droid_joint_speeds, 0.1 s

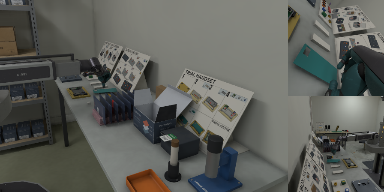R joints -27 88 116 39 -52 -74, 635 417 871, 29 16 -94, 11 97 20, 13, tips 17 25 104, 17 70 106, 7 36 87, -9 31 78, -18 32 70. Torso joints 558. Base. Camera 645 -1088 1345, 16 92 -35, 99 -16 2

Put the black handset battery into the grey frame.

[0.29, 0.06, 0.329, 0.03, -1.23, -0.66, 0.86, 0.000, 0.000, 0.000, 0.000, 0.000, 0.000, 0.000, 0.000, 0.000, 0.000, 0.000, 0.000, 0.000, 0.000, 0.000, 0.000, 0.000, 0.000, 0.00]
